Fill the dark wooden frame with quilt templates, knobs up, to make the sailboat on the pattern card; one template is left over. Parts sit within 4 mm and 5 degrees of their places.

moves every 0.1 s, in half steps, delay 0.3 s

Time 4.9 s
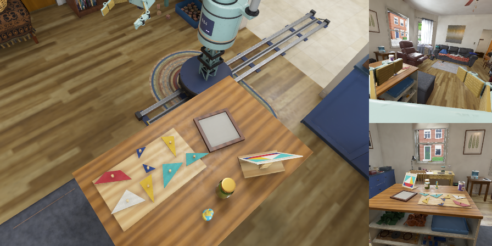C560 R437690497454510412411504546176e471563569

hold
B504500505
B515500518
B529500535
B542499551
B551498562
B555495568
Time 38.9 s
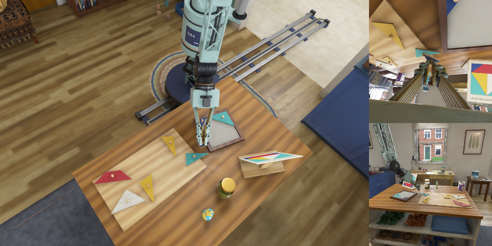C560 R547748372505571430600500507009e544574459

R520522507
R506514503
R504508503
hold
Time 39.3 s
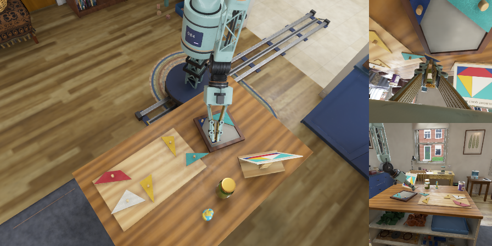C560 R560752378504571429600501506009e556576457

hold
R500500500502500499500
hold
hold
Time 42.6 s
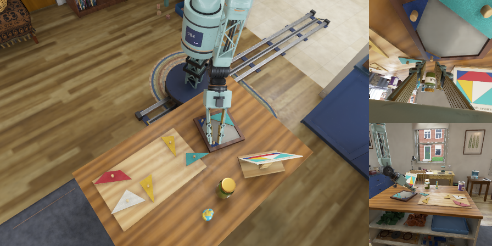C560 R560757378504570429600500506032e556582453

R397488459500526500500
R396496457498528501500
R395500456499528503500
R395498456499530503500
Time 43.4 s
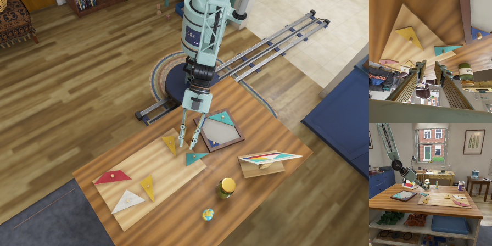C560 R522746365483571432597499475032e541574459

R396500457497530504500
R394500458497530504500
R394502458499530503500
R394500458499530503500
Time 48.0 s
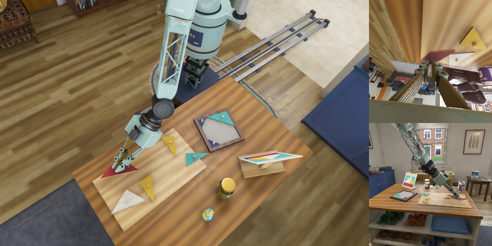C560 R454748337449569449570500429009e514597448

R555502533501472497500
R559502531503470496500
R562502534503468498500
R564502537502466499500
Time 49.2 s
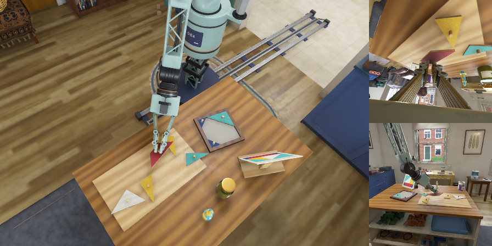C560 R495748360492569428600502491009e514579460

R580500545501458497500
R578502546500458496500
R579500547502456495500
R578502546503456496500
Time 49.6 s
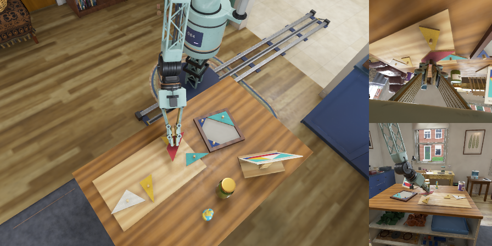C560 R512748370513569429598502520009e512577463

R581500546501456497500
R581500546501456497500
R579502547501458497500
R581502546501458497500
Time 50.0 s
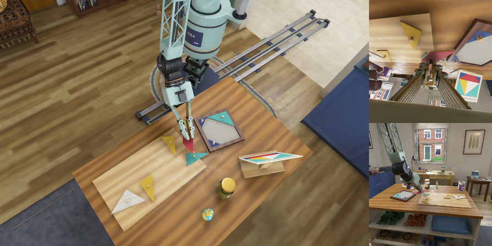C560 R529748379533570436588501547009e511575464

R578510546503464496500
R571518541503472496500
R553524530501482497500
R530526517501490497500
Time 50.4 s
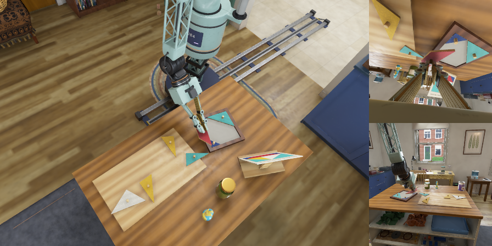C560 R546748389549570448571502570009e513575464

R514520508
R506514503
hold
hold
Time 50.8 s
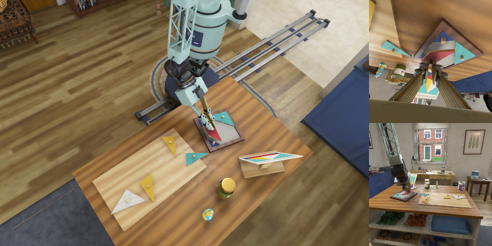C560 R555753394555570454564501577009e516578460

R500508500500498500500
R500516500
R497520499
R498520501
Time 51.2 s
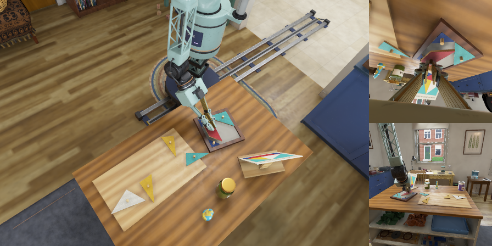C560 R556754394556569454563500577009e516580459

R498520501
R500518500498500501500
R500512500
R500510500
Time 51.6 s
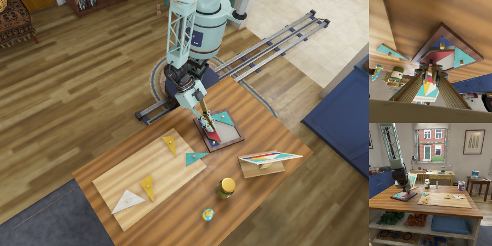C560 R556758395556569455563500578009e515583457

R499508498
R497508499
hold
R498506501
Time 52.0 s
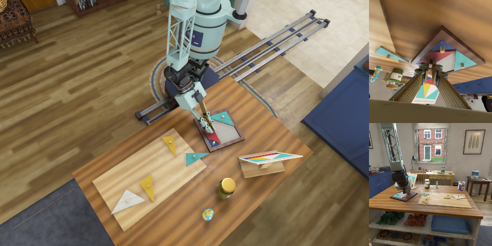C560 R556761394556569454563501578009e514586455

hold
hold
hold
R500500500
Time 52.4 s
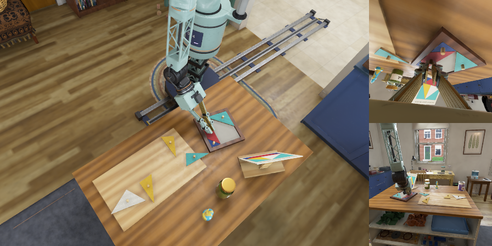C560 R555762394556569454563501578009e514587454

hold
hold
hold
R500500500500500500522
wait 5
R498496501
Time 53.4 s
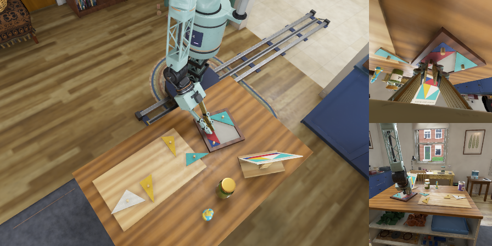C560 R555762394556569454563501578021e514587454

R497488502
R494472501501498502500
R489448497501494502500
R482436487500486500500
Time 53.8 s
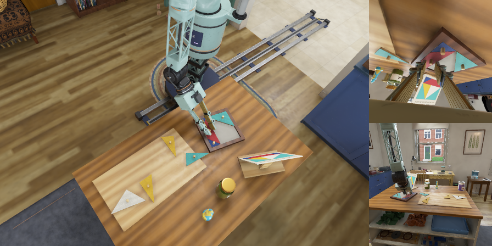C560 R555762394556569454563501578032e514587455

R473446472502476499500
R466462455503470501500
R461480442503466501500
R456490433501464502500
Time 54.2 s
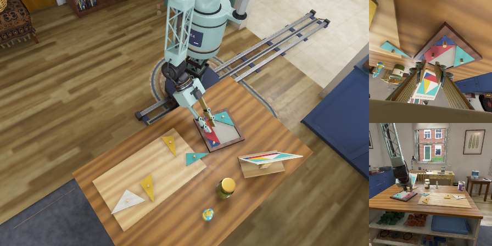C560 R553752394557569457559501581032e513580460

R453500428500462500500
R455500429500462500500
R454502427498464501500
R457504428498464501500
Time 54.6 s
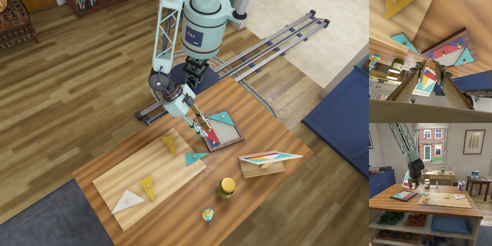C560 R545747382565571473538500592032e508583459

R462510432498468501500
R469520437496470500500
R485530458496480500500
R501534477497490499500
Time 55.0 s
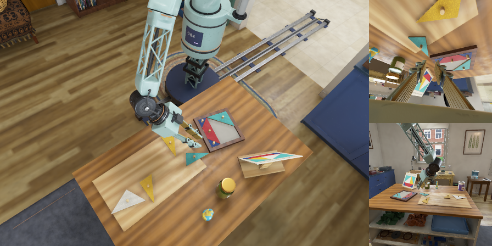C560 R535746367569572494510498600032e503601450

R509528492496496497500
R508518498
R504508500
hold
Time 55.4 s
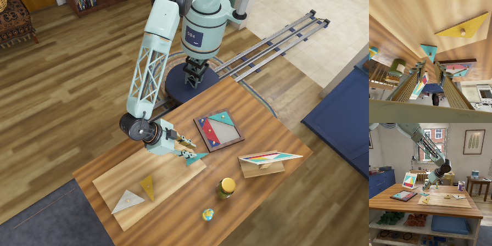C560 R530751358568573507493498600032e502619442

hold
hold
hold
hold
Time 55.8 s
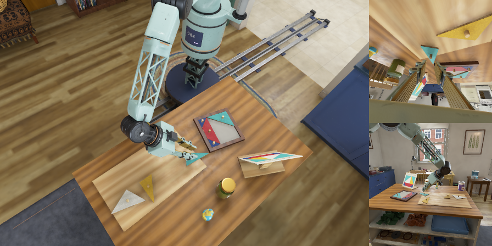C560 R531754358569572506492499600032e502620441

hold
R502500499
hold
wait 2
R504506500
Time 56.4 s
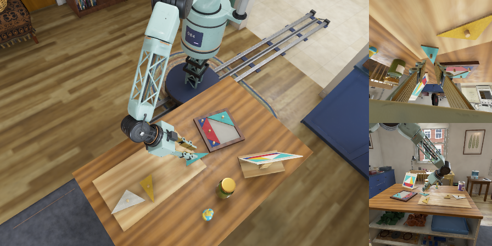C560 R531754357569572506492500600032e502620441

R509514500
R514526501
R516532500
R512530500498502501500
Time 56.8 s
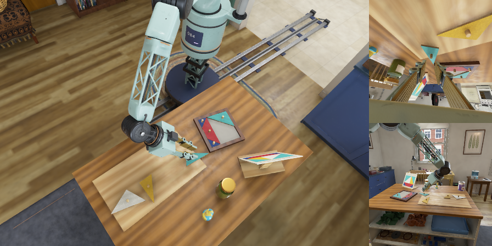C560 R532755357569572506492500600032e502620441

R507526501
R503518501
R502514499500500500477
R500506500
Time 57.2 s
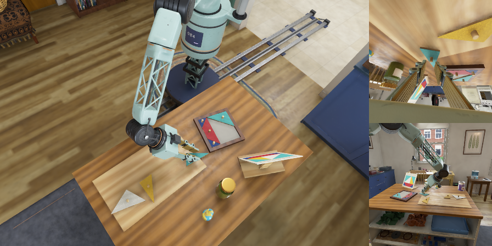C560 R535761357569572505493500600032e504623439

R500504500
R500502500
hold
hold
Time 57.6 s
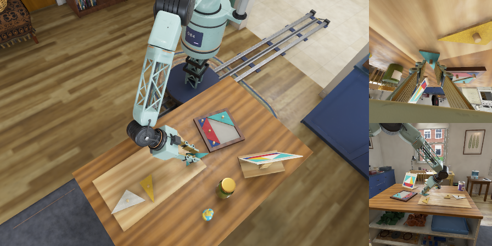C560 R535763357569572505493500600029e504625439

R500500500500500500497
R500500500
hold
hold
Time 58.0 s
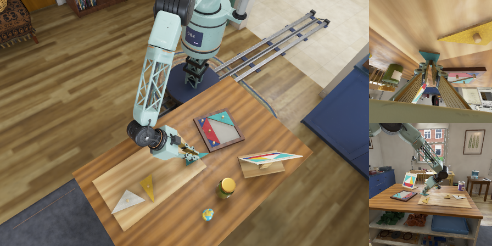C560 R535763357569572505493500600010e504625439

R500488500
R500472500
R505450504500506500500
R511440508500512500500
R518446511500524500500
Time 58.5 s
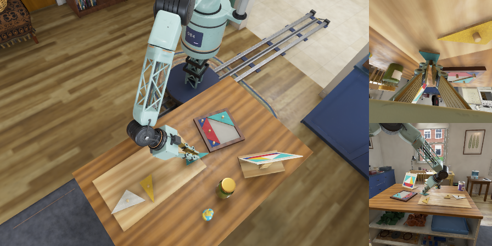C560 R535762357569572505493500600009e504625439

R522464511501534502500
R524480514500538500500
R524486514500538500500
R524494514502538499500
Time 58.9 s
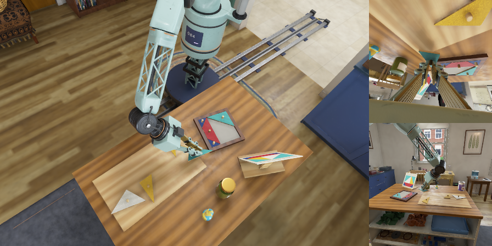C560 R538751359569572496506500600009e505611444

R527496515503538501500
R525498516501538502500
R525498516501538502500
R525498516500536500500
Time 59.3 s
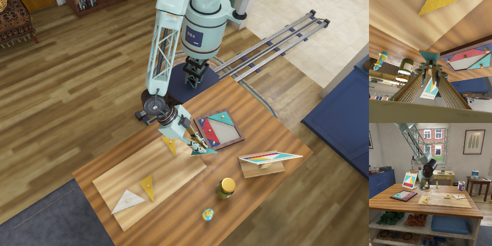C560 R543749362565572476535500594009e508596451

R526498513500536500500
R524500514501538502500
R524500514503538501500
R524500514503536501500
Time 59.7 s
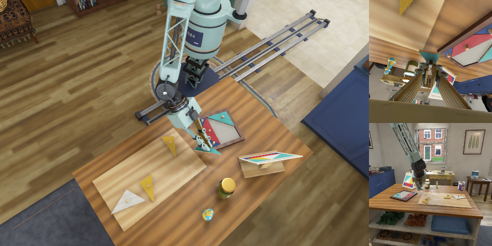C560 R548749365556572458559501580009e515585455

R523500512501534502500
R524500514500534500500
R521500513500536500500
R523500512501536502500
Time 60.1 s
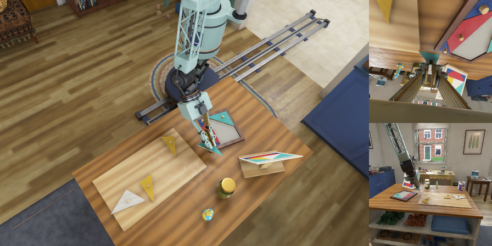C560 R553748368542572445579500561009e524579458

R525500511501538502500
R523500512501538502500
R524500514501540502500
R524500514501540502500
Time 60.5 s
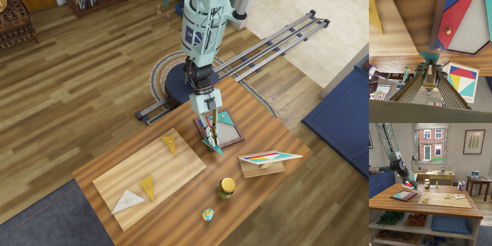C560 R558749371527572436592500539009e536575459

R526500513499540503500
R524500514499540503500
R526498513499542503500
R525498511499542503500
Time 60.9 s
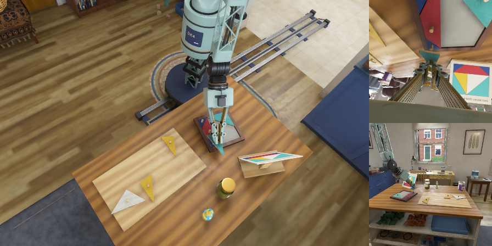C560 R563749375509573432599499512009e552573460

R526498513499542503500
R526500513499542503500
R527498512499540503500
R527500512501540502500
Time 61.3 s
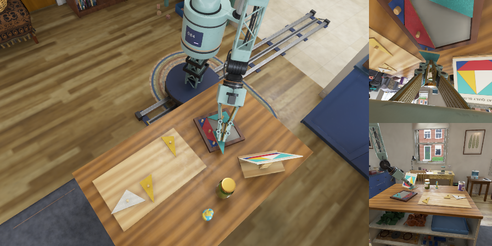C560 R568749378489572432599500483009e570572462

R526498513500542500500
R526500513498542501500
R527500512499540503500
R527500512499540503500
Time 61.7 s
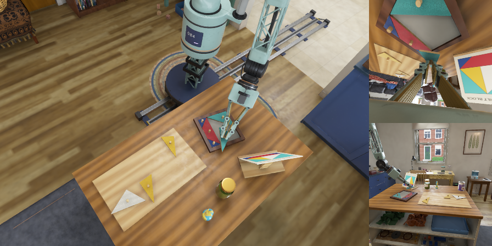C560 R573749381470573438590500456009e587574465

R526500513501542502500
R526502513500542500500
R526506513498540501500
R524510514499536503500
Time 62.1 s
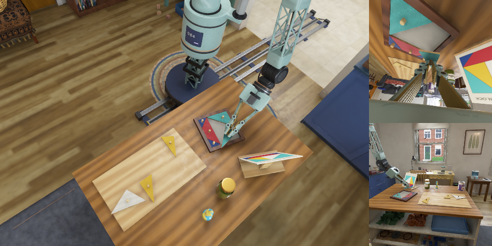C560 R578749385453572449573500432009e600577467

R525514516501532502500
R522520515500526500500
R518522511500516500500
R510518506500508500500
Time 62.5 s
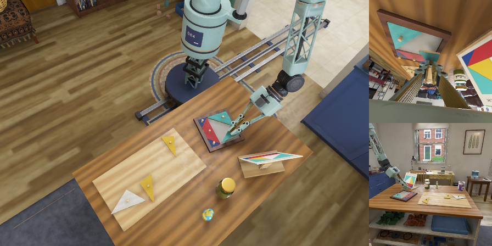C560 R584750388441572465552500414009e609583466

R504512503
R503506501
R500502500499500498500
hold
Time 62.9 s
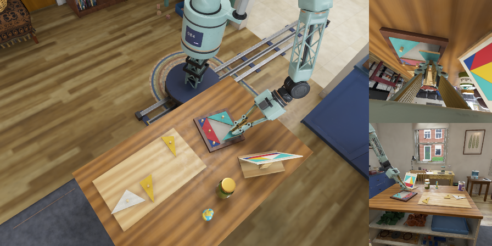C560 R587754390437572472542501409009e614589464

hold
hold
R500506500
R501512502497498499500
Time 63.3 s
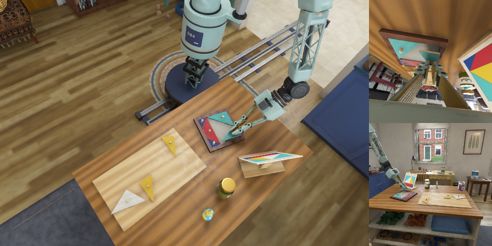C560 R587755390437572471542500409009e614589464

R501518502
R499518503497498499500
R500518500
R500516500499498498500
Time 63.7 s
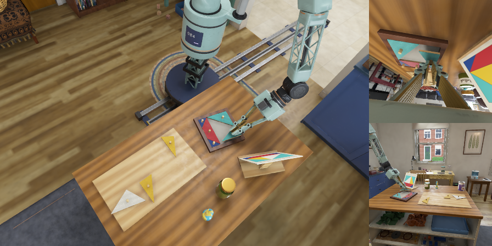C560 R587756390438572470542499409009e615590463

R500512500
R500510500
R502510499
R503508498
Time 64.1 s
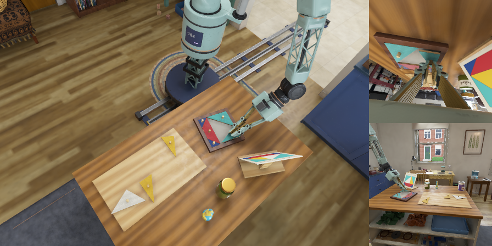C560 R587760390438572469543498410009e615592462

R504506500
R503504501
hold
R500502500
